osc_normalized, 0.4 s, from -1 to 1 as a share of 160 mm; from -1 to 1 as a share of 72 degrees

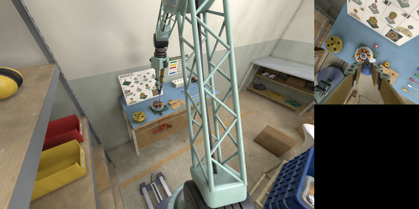R 780 -260 254, 0 0 -100, 40 -91 0, 31. Base. Camera 54 169 745, 67 -37 -64, -49 -87 0

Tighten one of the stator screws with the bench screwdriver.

[0.001, -0.003, 0.028, 0.003, 0.000, -0.331, 0.99, 0.000, 0.000, 0.000]
